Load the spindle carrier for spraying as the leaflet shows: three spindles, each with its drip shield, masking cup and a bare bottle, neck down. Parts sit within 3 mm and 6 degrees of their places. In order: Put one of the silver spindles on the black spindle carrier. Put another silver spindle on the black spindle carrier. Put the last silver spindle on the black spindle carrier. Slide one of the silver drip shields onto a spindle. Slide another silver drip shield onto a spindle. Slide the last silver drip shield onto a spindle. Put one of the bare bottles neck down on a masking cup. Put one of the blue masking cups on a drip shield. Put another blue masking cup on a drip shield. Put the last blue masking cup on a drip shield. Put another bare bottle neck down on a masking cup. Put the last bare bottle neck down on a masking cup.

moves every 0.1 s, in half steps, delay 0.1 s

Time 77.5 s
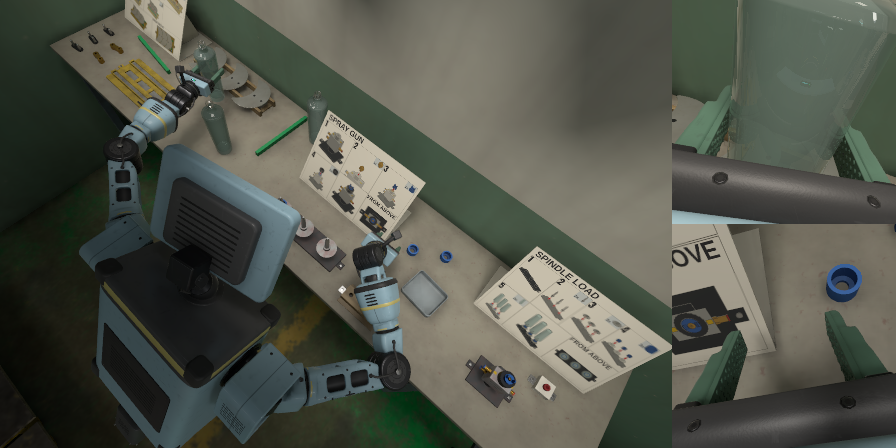C564 R564779366547571553575500434067e553757264 L394750533543500590590500457072e349736410

hold
hold
hold
R511500493
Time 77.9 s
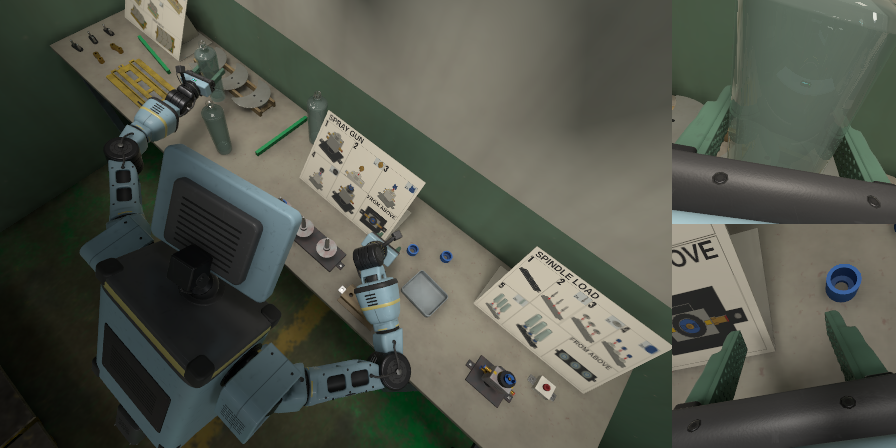C564 R565779366547571553575500434067e553757264 L395750533543500590590500457072e349736410

R523502488498500502500
R540504481
R552508480498502504500
R562516483498502504500
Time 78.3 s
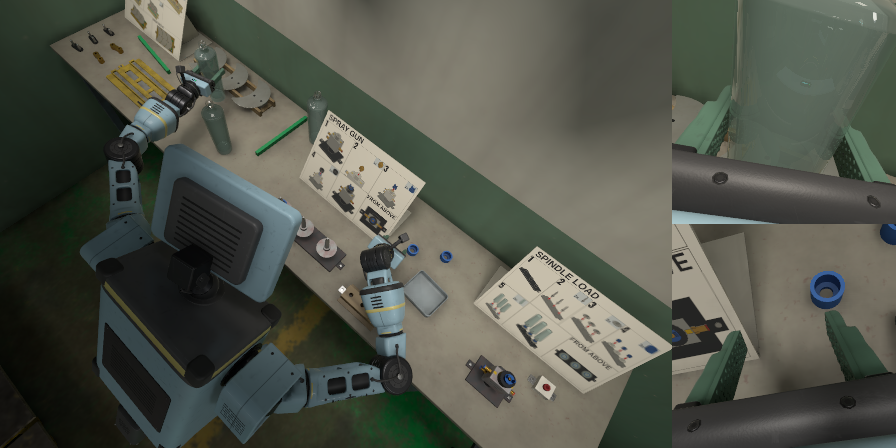C564 R571780363546572552575500434067e554756261 L395750533543500590590500457072e349736410

R565522489498500504500
R554526496
R540526503
R524520506
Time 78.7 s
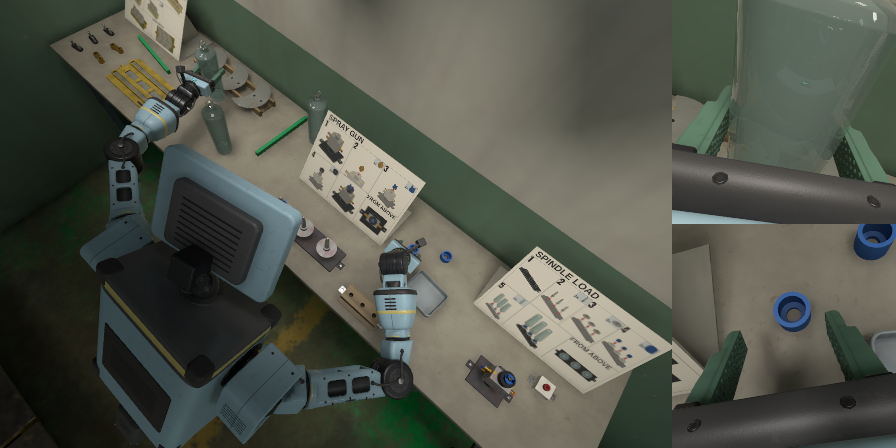C564 R584785362545574550574500433067e554756259 L395750533543500590590500457072e349736410

R512514505498500500500
hold
R500502500
hold
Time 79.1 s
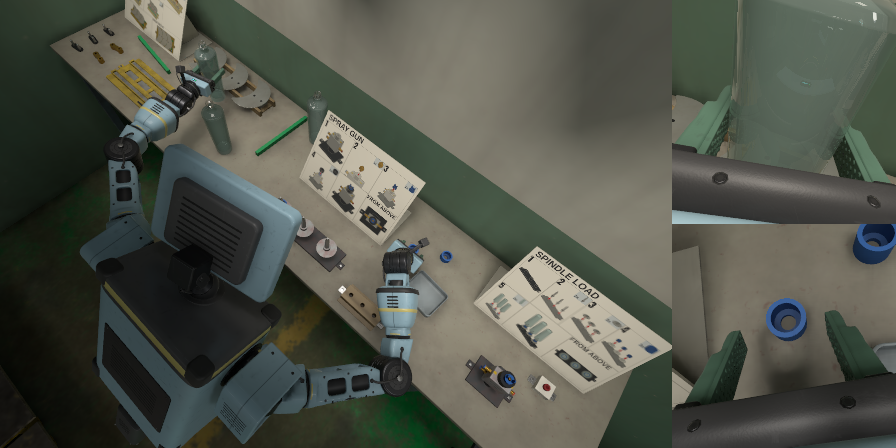C564 R586787363545574550574500433067e553757260 L395750533543500590590500457072e349736410

R500500500
hold
R502502500
R504506500
R508516505
R511522509502498500500
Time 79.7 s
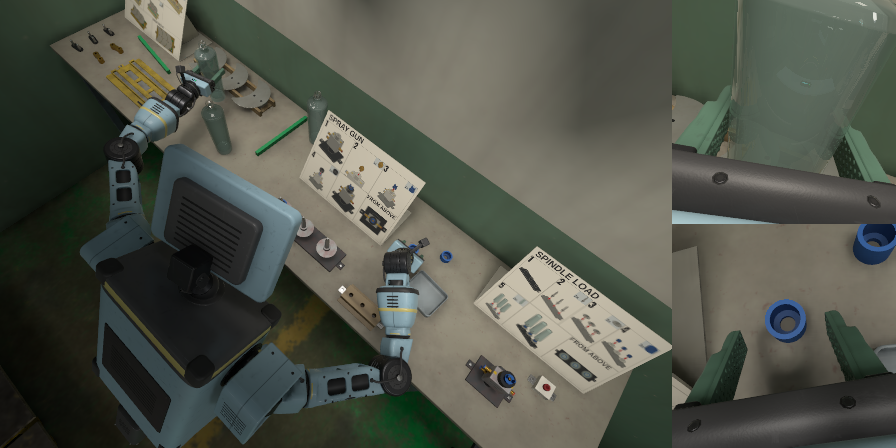C564 R587788363545574550574500433067e553758260 L395750533543500590590500457072e349736410

R513526513
R515526515500500500488
R515524513
R511520511
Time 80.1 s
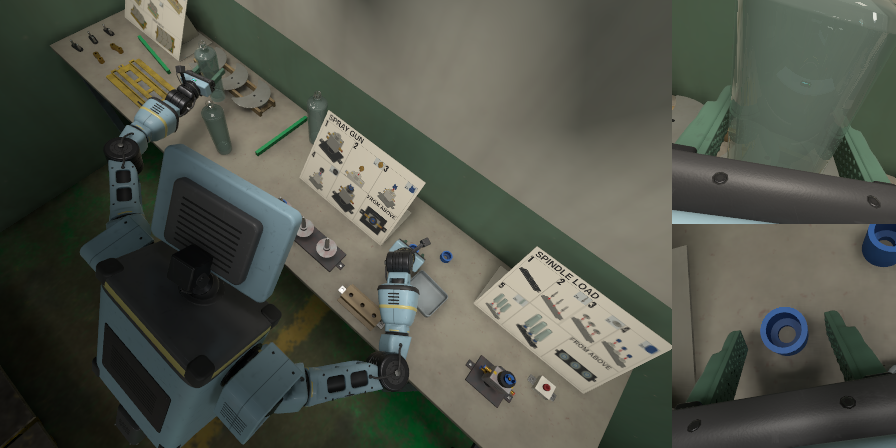C564 R590794366544574550575500434058e552760263 L395750533543500590590500457072e349736410

R507512507
R504504502
R502502500
hold
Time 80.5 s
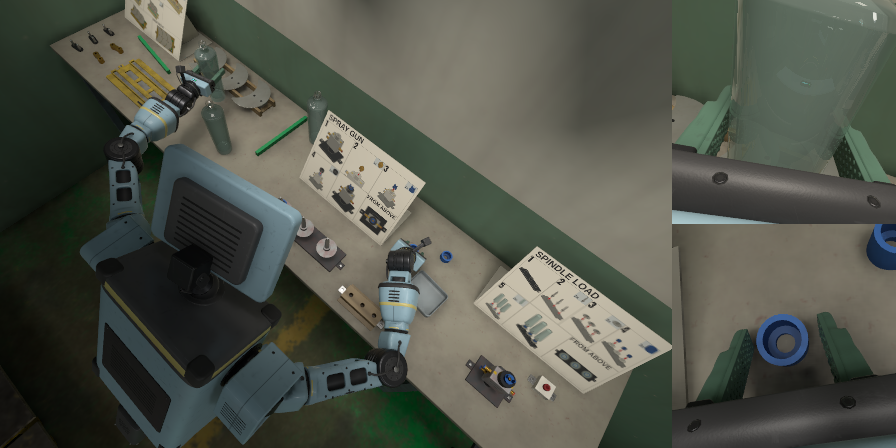C564 R591796368544574550575500434055e551761265 L395750533543500590590500457072e349736410

R500500500
R500498500500500500460
R500498500500500500460
R500500500500500500460
R500500498500500500461
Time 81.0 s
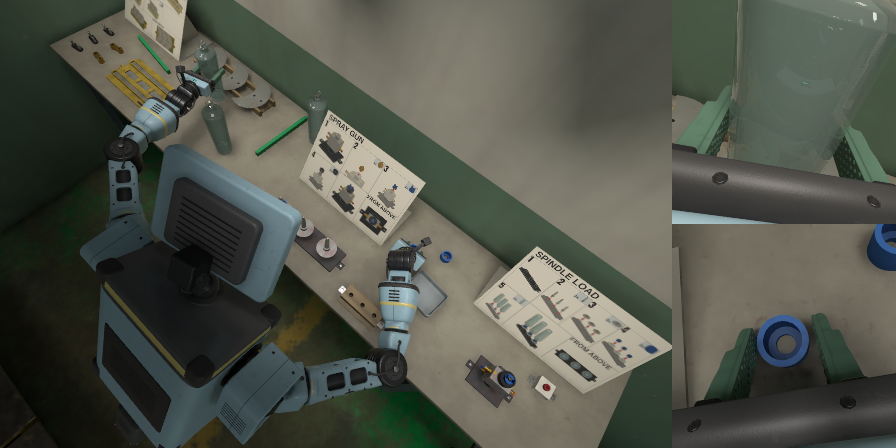C564 R591796368544574550575500434039e551761265 L395750533543500590590500457072e349736410

hold
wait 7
R498502498
hold
hold
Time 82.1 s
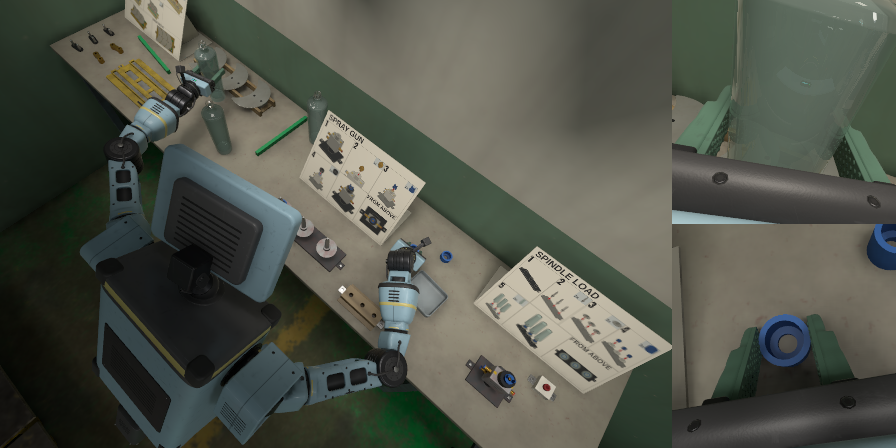C564 R591796367544574550575500434039e551761265 L395750533543500590590500457072e349736410

R500502500
R500500500
R500492500
R498478498
R490450495502498500500
R481430492502496500500e513468487
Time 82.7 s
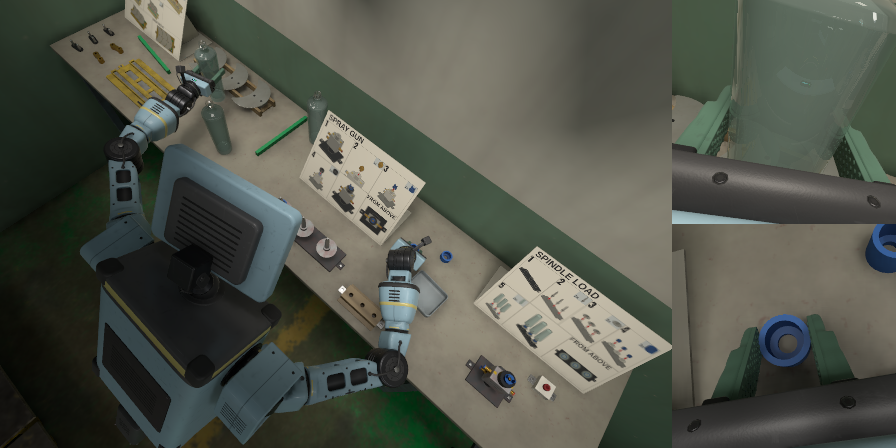C564 R591793367544574550575500434039e552760265 L395750533543500590590500457072e349736410

R461418487500494498500
R443416483500492498500
R429420480500492500500
R419428482500494502500
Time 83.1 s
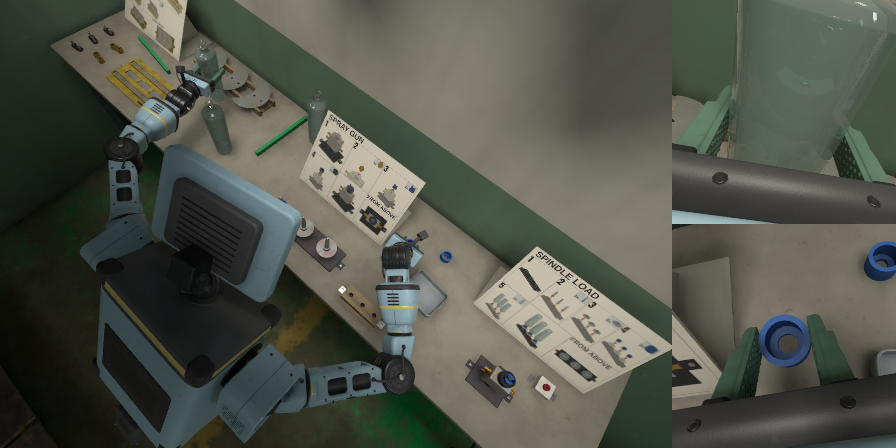C564 R581776365543573553578500438039e554754261 L395750533543500590590500457072e349736410

R411436485500494500500
R405440488500494500500
R402444492500494500500
R400448498
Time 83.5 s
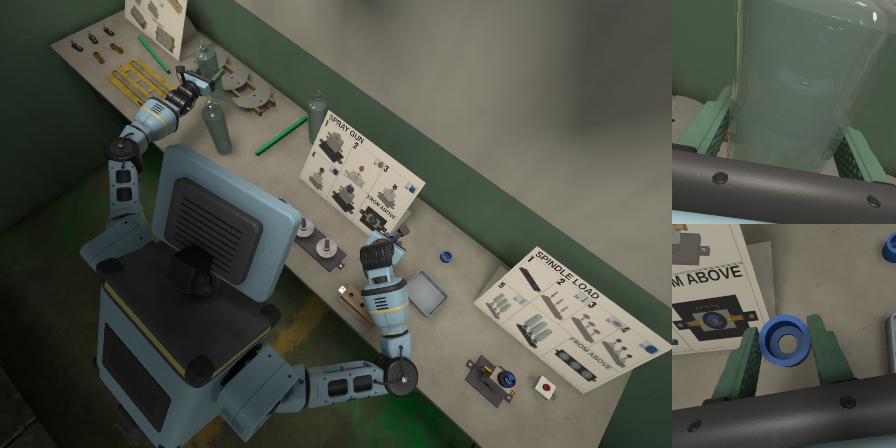C564 R561762361540573555581500441039e555749261 L395750533543500590590500457072e349736410

R398454500500496502500
R394460502500496502500
R391466503498496500500e489476561
R391474503e487462563
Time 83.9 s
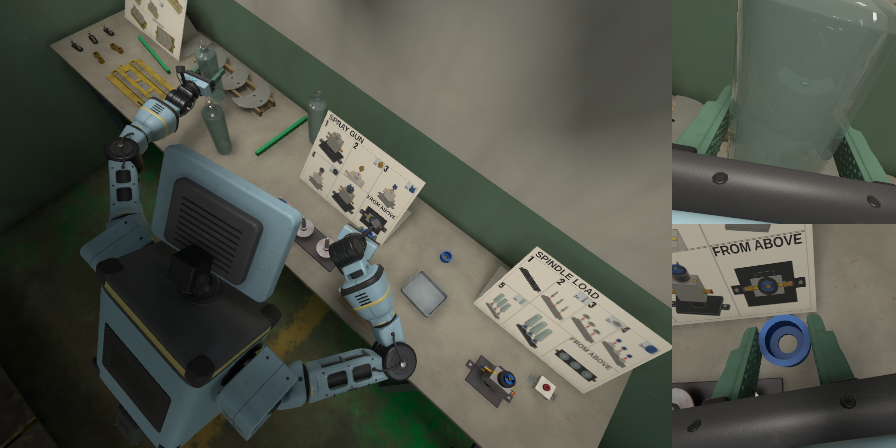C564 R539752362538573556582500443039e554746270 L395750533543500590590500457072e349736410

R394490502e490448551
R402508500500498502500e489440541
R424530500e487460533
R446546500e488496527
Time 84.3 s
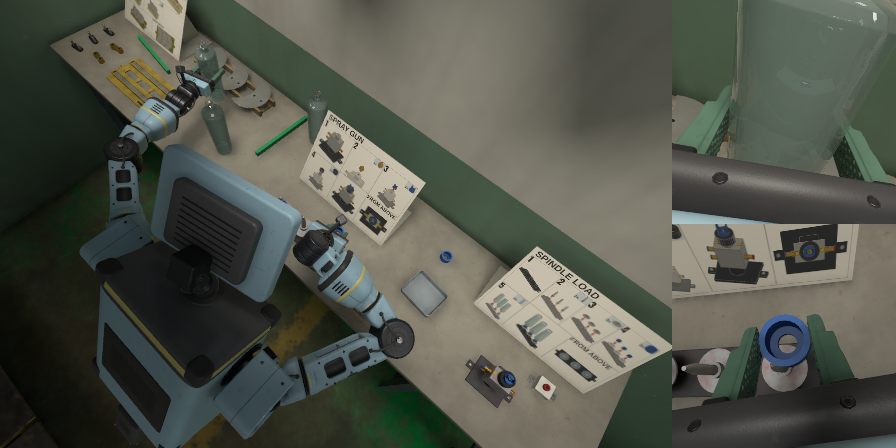C564 R517751362538573556583500444039e551735282 L395750533543500590590500457072e349736410

R470542500
R488530499
R496514500
hold
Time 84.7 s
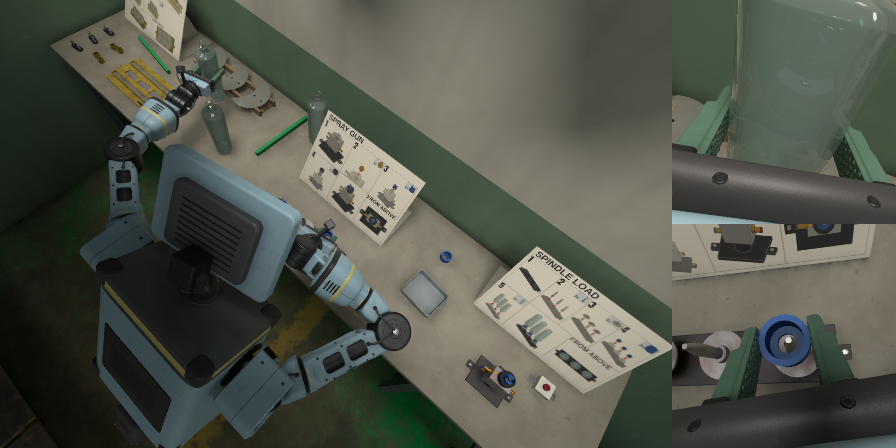C564 R511759362537574556583500444039e550736286 L395750533543500590590500457072e349736410

hold
R502502500
R504504500
R504506502
R504508504
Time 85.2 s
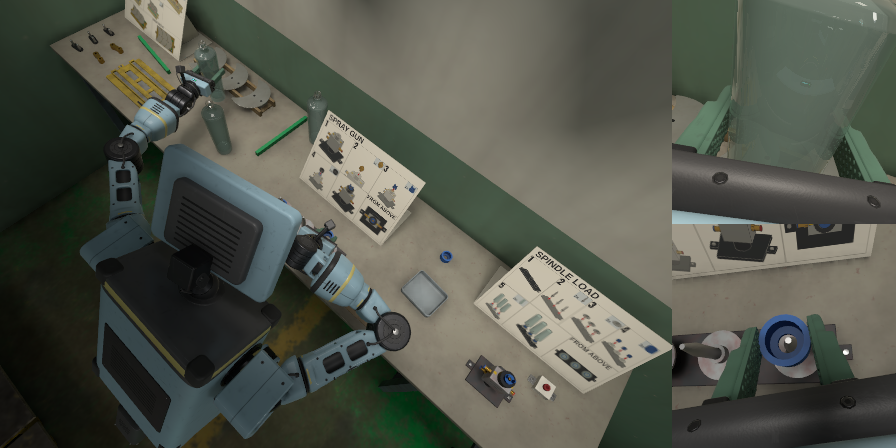C564 R511760362537574556583500445039e550737286 L395750533543500590590500457072e349736410

R502514504
R502522502
R502528502
R502532502
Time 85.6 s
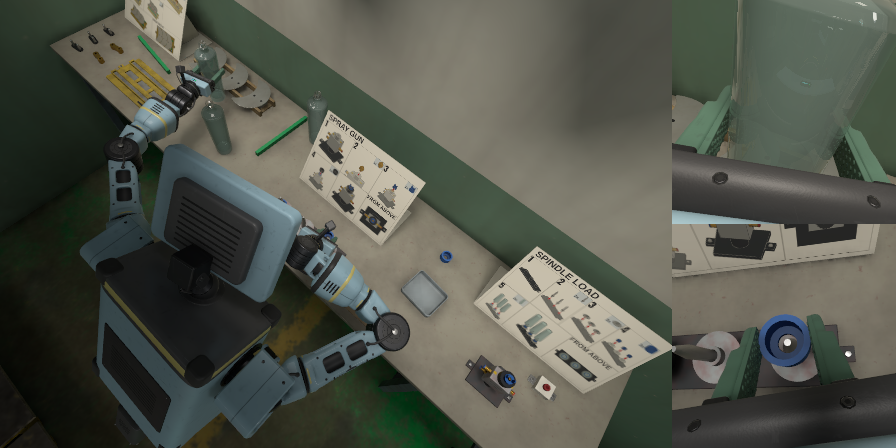C564 R512764363537574556583500445039e550739285 L395750533543500590590500457072e349736410

R502538500
R500542498
R500546498
R500544500
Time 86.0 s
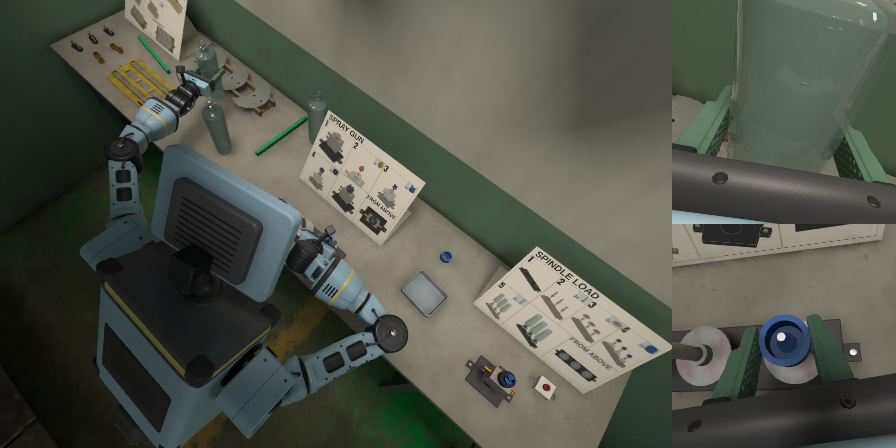C564 R512773363537574556583500445039e550744284 L395750533543500590590500457072e349736410

R500534500
R500524498
R500516498e500500498
R500508498500500500521e500496500
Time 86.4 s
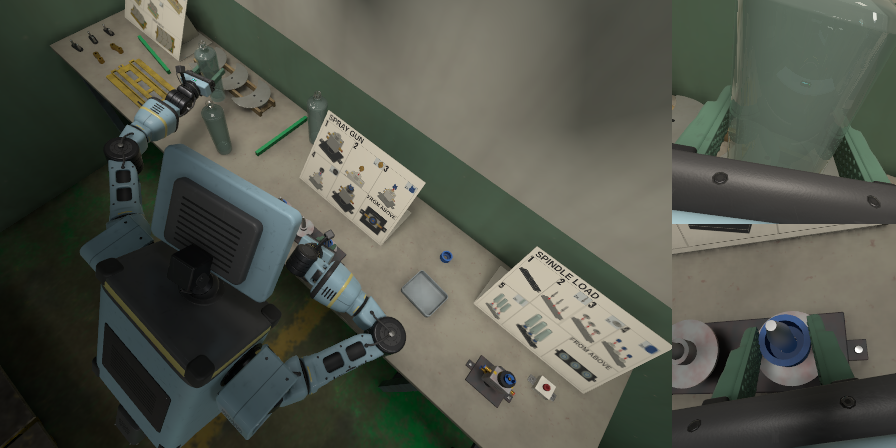C564 R512780363537574556583500445039e549748283 L395750533543500590590500457072e349736410

hold
hold
hold
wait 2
R498496496
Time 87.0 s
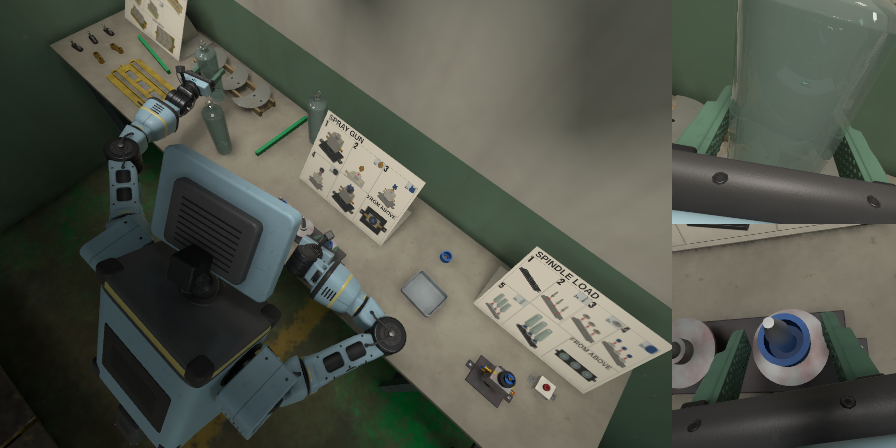C564 R512781363537574556583500445060e549748283 L395750533543500590590500457072e349736410

R495490492
R491480485
R488472479
R490460469
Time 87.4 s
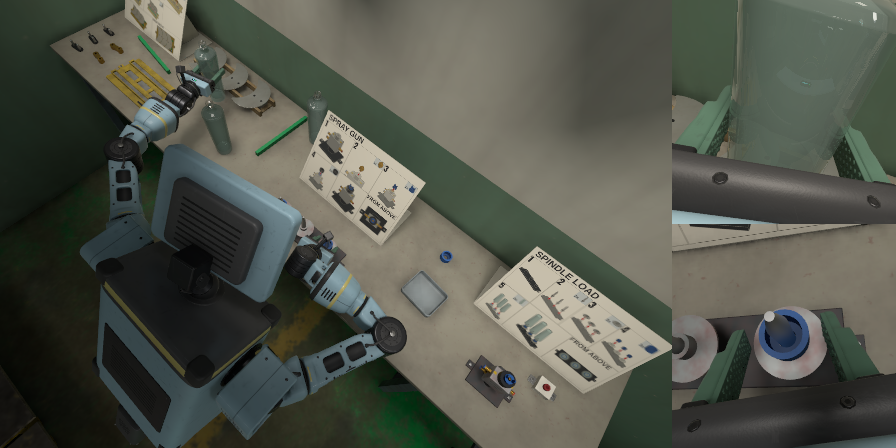C564 R511778362537574556583500445060e550747283 L395750533543500590590500457072e349736410

R497450462498502500500
R513442461
R531442460498502502500
R557444464498502502500
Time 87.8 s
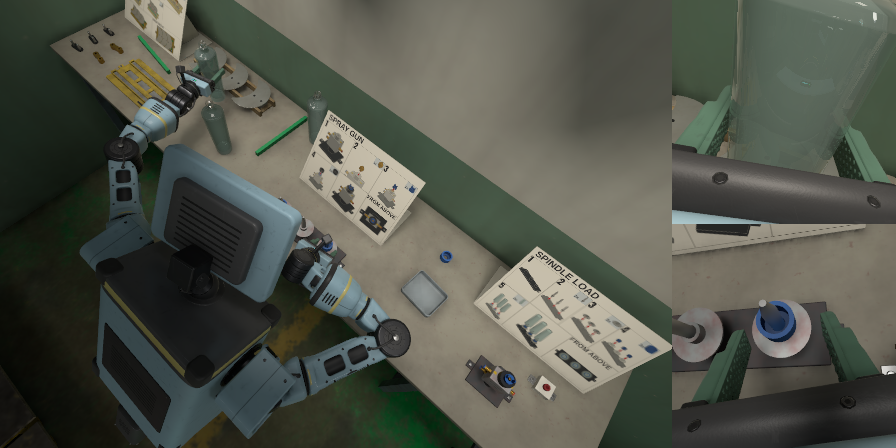C564 R511768354538574556583500444060e551742281 L395750533543500590590500457072e349736410

R579452470498502502503e524466420
R596466478498502500500
R604480484498502500500
R607496490498504502500
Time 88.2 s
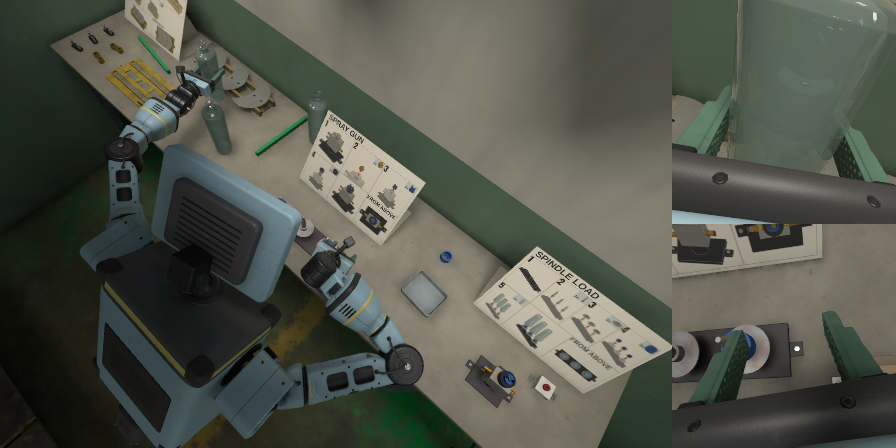C564 R527757348538575554582500443063e557736264 L395750533543500590590500457072e349736410

R611506495
R611516497500504500500
R608522499500506500503
R608528501500506498500
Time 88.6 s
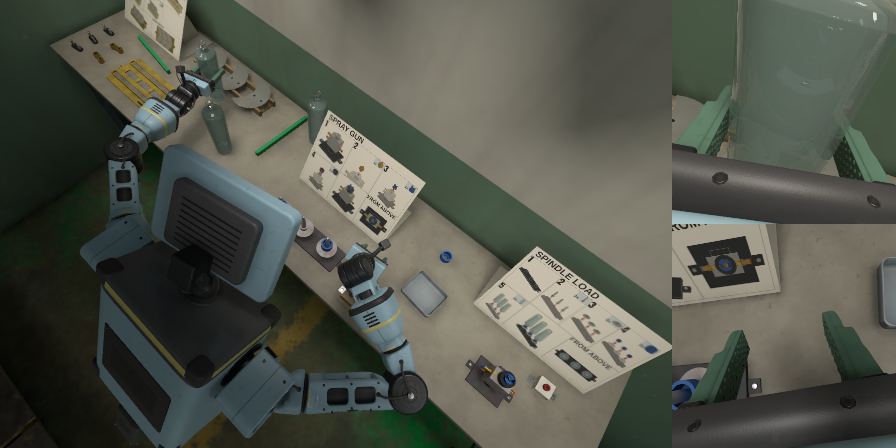C564 R551759347538577552581500441063e558737250 L395750533543500590590500457072e349736410

R606532502500506498500e498508478
R606534504502508500500e499506488
R606534506502508498500e500506500
R606536506500508498500e499512508
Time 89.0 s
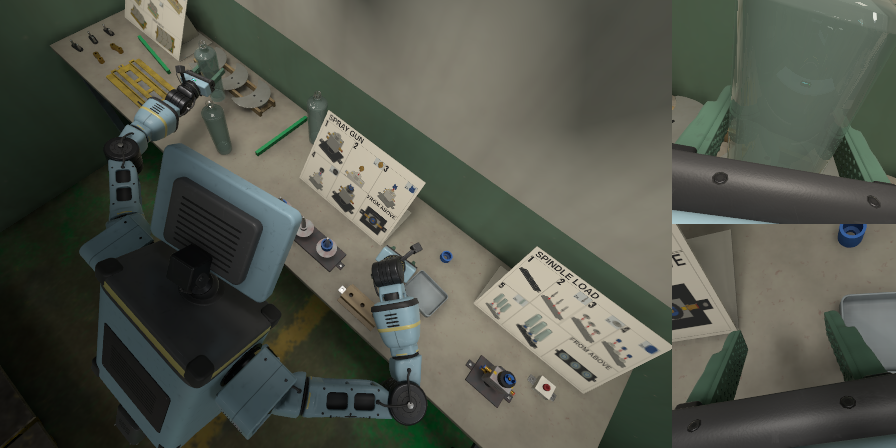C564 R574765348541576550577500437066e557739245 L395750533543500590590500457072e349736410

R604532510502508498500
R601540514502508498500
R595544520502508498500
R584548525502508498500
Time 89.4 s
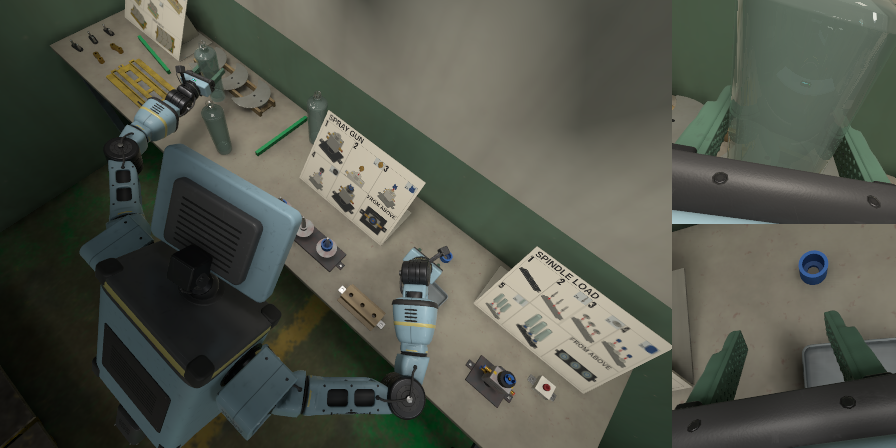C564 R597773350544576548574500432066e557742249 L395750533543500590590500457072e349736410

R572548528502508498500
R554544526
R534536523502502498500
R519526516
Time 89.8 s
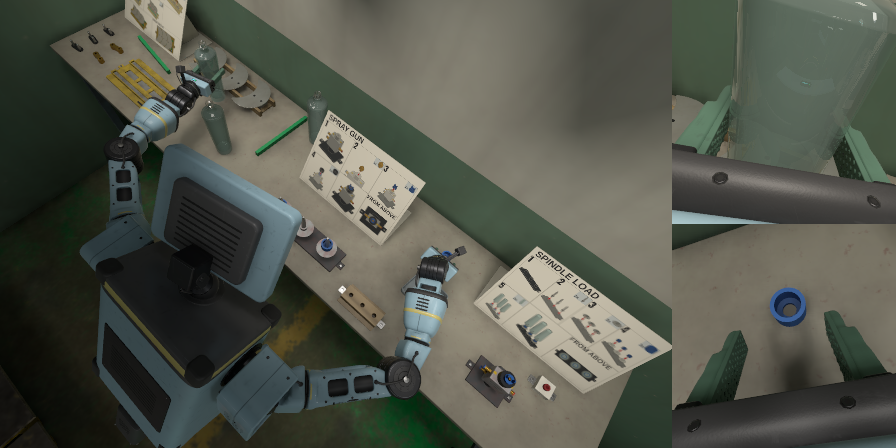C564 R614783355547575546570500429066e556746260 L395750533543500590590500457072e349736410

R509516511
R504506506500502500500
hold
hold
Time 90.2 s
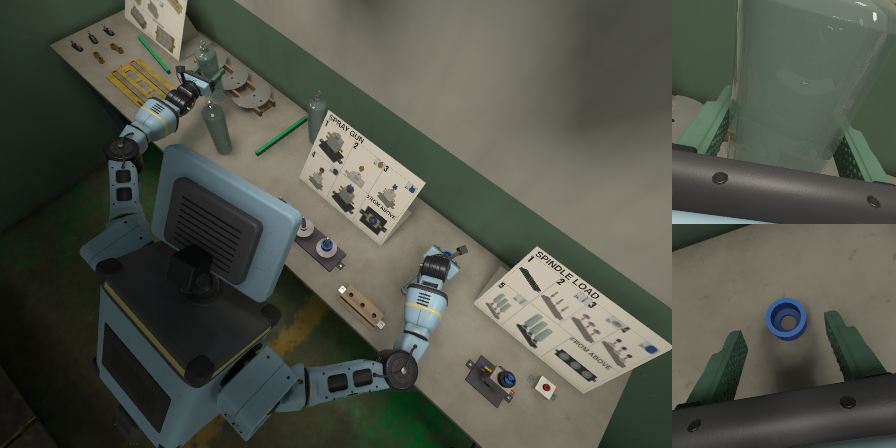C564 R617787357548574546570500428066e555748264 L395750533543500590590500457072e349736410

hold
hold
R502504500
R504508500
R508514505500498500500
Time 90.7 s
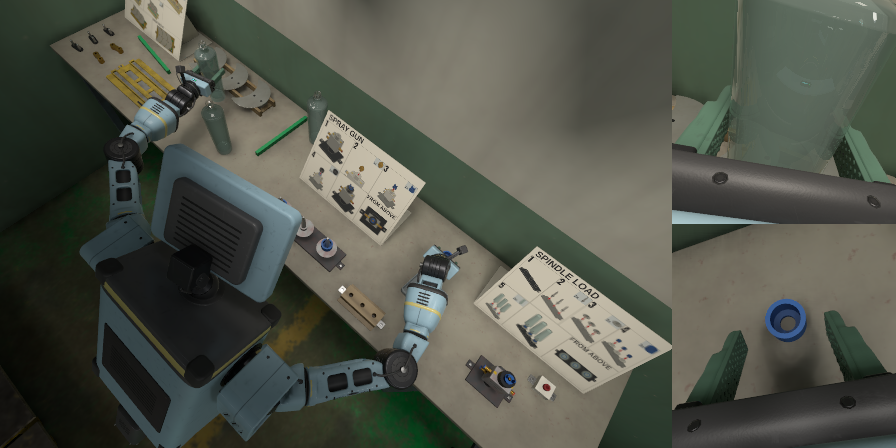C564 R617788357548574546569500428066e555748264 L395750533543500590590500457072e349736410

R511520509
R513526511
R515528513500500500489
R515524513
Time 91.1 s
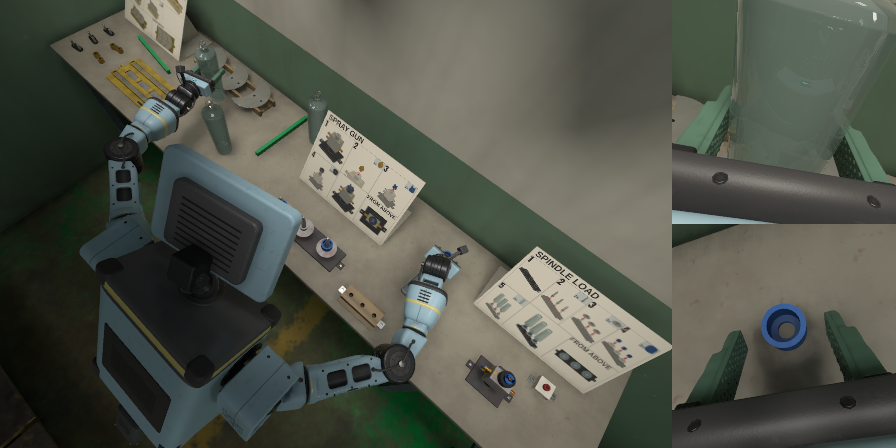C564 R619793360548574547570500429066e554749267 L395750533543500590590500457072e349736410

R513520509
R508512505
R504506504
hold
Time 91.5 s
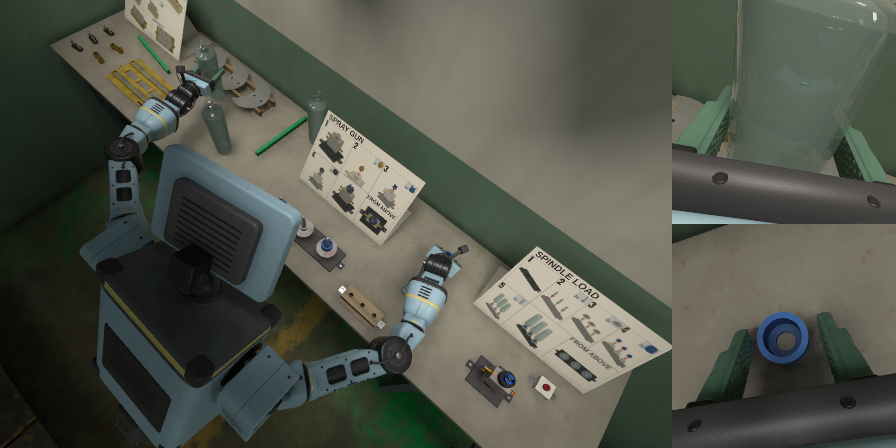C564 R622796362548575547570500429055e553751272 L395750533543500590590500457072e349736410

hold
R502500498500500500460
R502500498500500500460
R500500500500500500460
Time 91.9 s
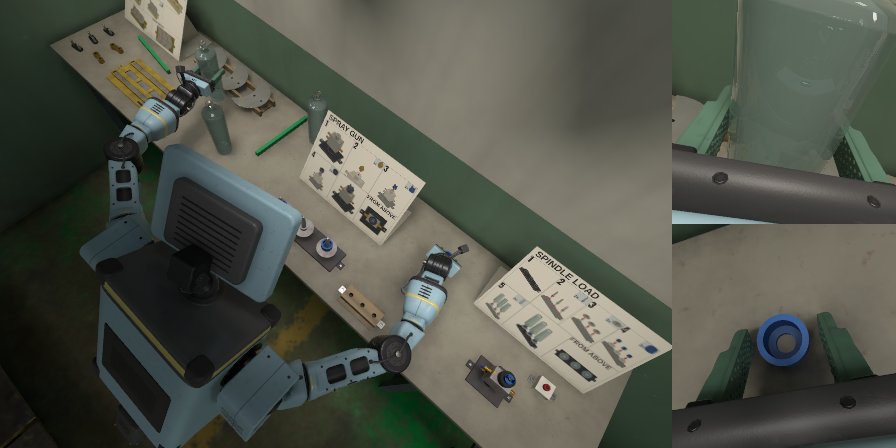C564 R622797362548575547570500429055e552751273 L395750533543500590590500457072e349736410

hold
hold
R500500498500500500460
R500500498502500500490
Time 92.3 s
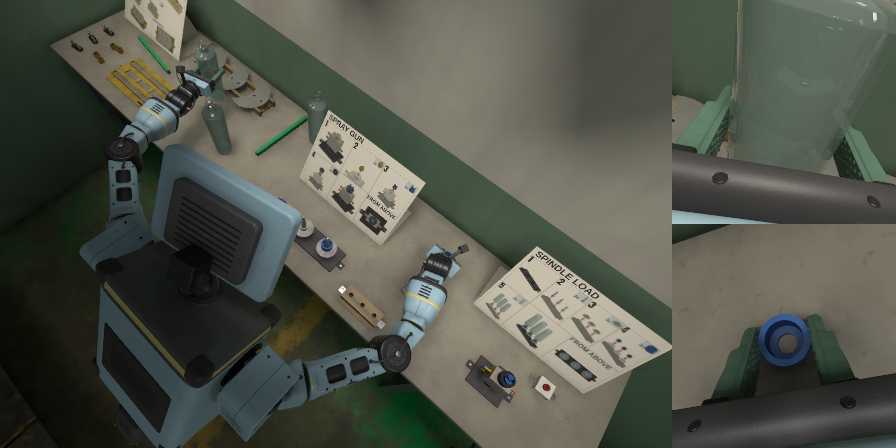C564 R622797362548575547570500429039e552751273 L395750533543500590590500457072e349736410

R500500498502500500490
R500500498500500500490
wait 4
R500490500
R496476500
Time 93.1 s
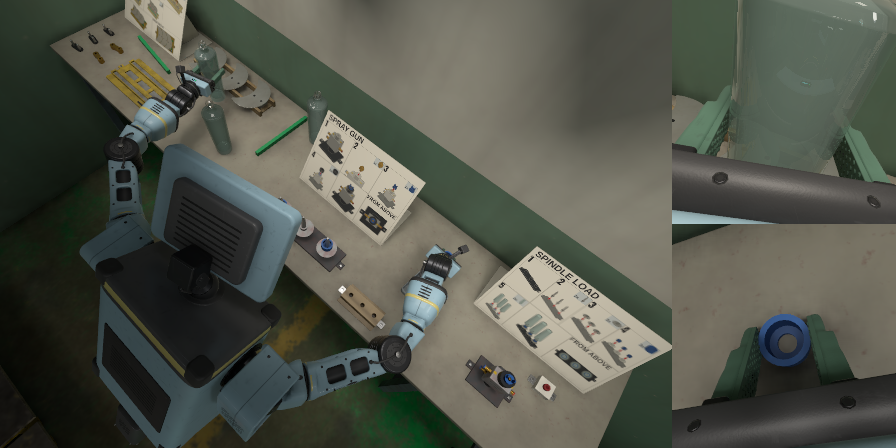C564 R622797362548574547570500429039e552751273 L395750533543500590590500457072e349736410

R486454501500496500500
R472436502498494500500
R449426506498492502500
R429428506498490502500e512468471
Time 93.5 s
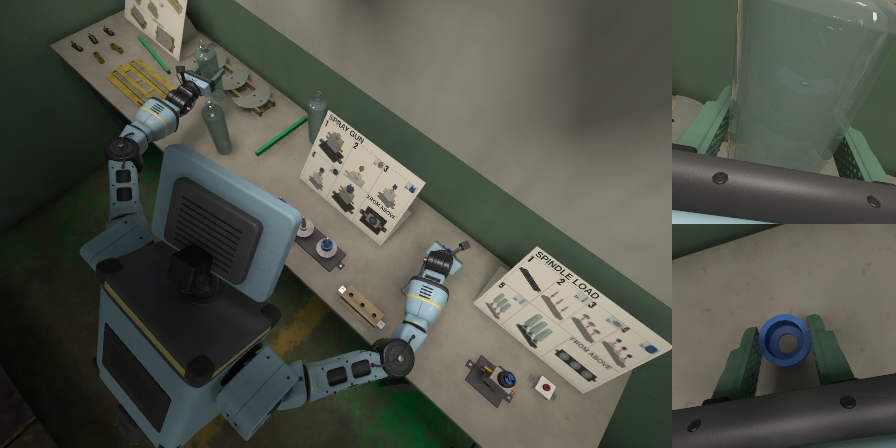C564 R619787362547575548572500430039e554747270 L395750533543500590590500457072e349736410

R415430509498488502500
R407438511498490502500
R403446512498490502500
R401448514500490502500
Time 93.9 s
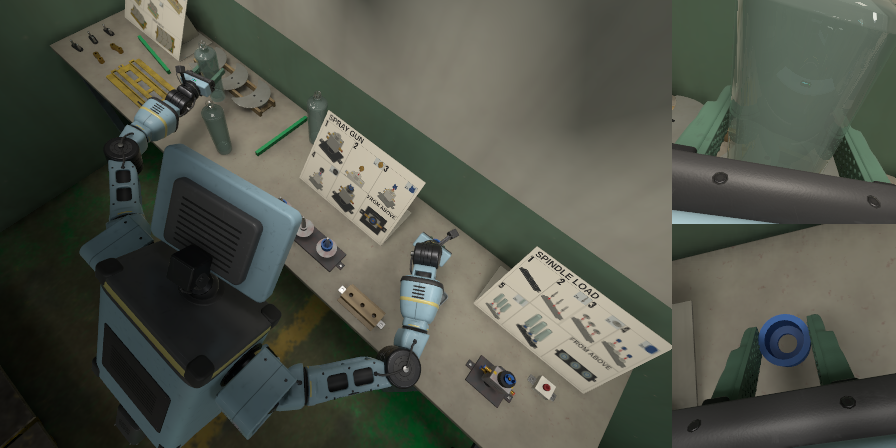C564 R601773364542576550577499436039e556742264 L395750533543500590590500457072e349736410

R399454514500490502500
R397456514498490502500
R394456516498490502500
R394458518500490502500e498476522
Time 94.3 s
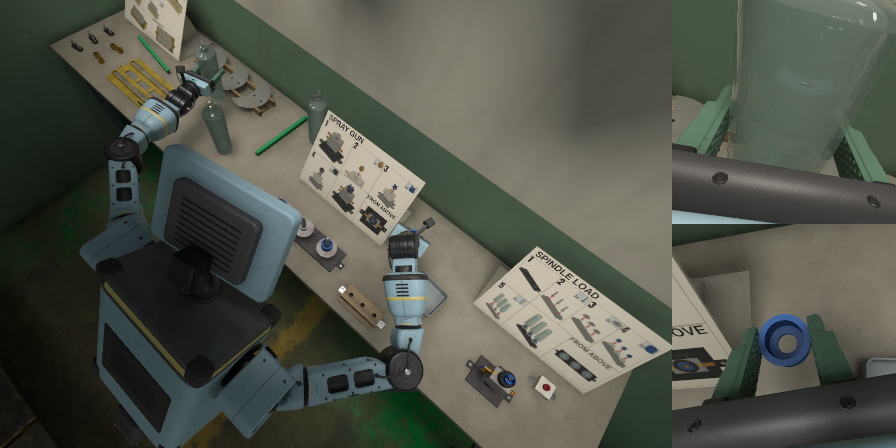C564 R579762367538576552581499442039e556738264 L395750533543500590590500457072e349736410

R394462520500490502500
R394464520498490502500
R394466520500490500500
R394470518500492500500
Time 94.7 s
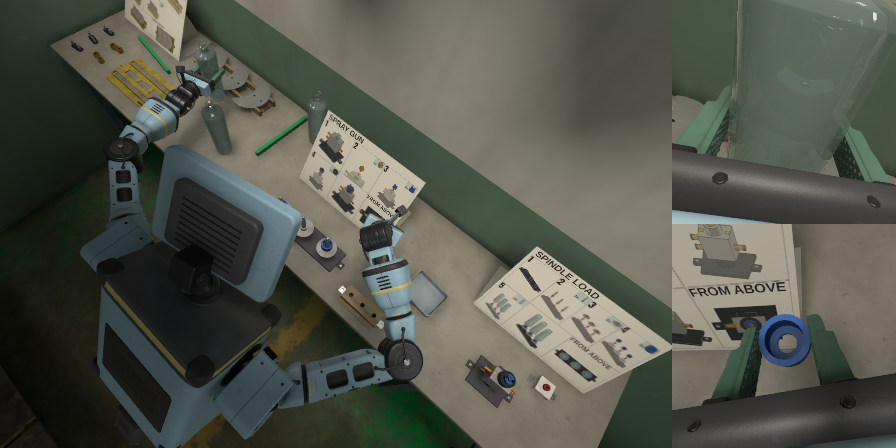C564 R556753372534577555585500448039e555734271 L395750533543500590590500457072e349736410

R392474517500492500500
R390476517500492500500
R390482517502492500500
R390486515502492500500
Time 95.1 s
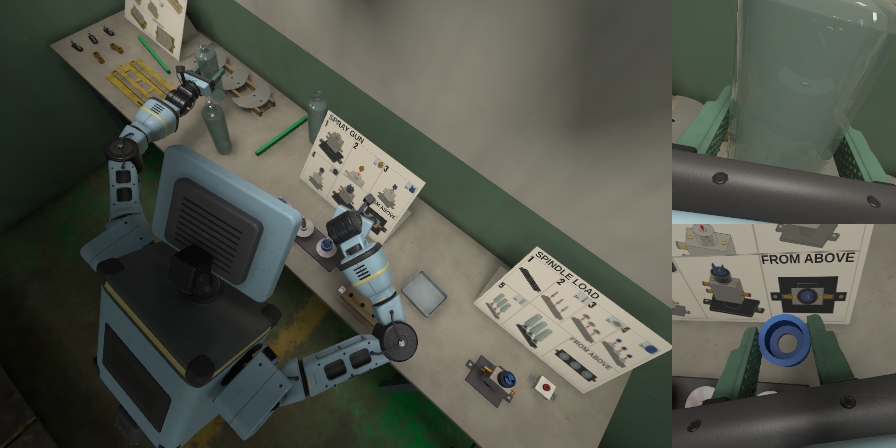C564 R532748376530577557588500453039e552731282 L395750533543500590590500457072e349736410

R389494513502492498500e469480558
R391502511502492498500
R397516510502492500500
R405532506502494500500
